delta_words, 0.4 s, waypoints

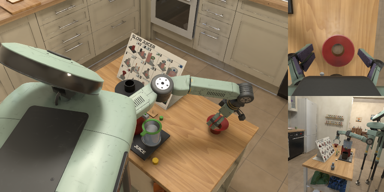R 363 1007 873, -26 94 22, 67 1 74, 120. Base. Camera 1100, 0 70 72, 100 1 0

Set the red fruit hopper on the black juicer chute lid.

R right 7 down 10 away 3 tipright 1 B500500500
